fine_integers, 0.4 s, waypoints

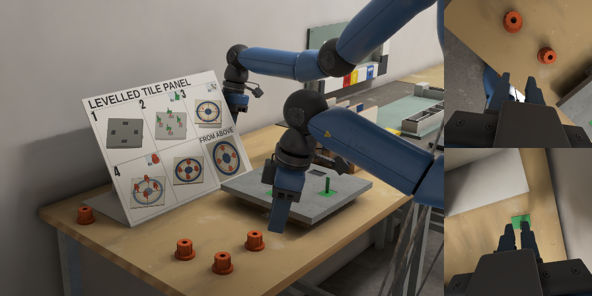R 638 -350 68, 10 22 -97, 90 -44 -1, 14. L 316 174 102, 20 -4 -98, 28 -96 9, 28. Base. Camera 55 1053 579, 37 -86 -34, -92 -39 0
63755,-35002,6772,-25391,-15796,-3025,1362,31606,17408,10240,30276,4409,3037,2774,0,0,0

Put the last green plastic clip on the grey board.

64137,-34907,2713,-25566,-15709,-3207,1362,31537,17443,10250,30271,4410,3040,2774,-5,3,1
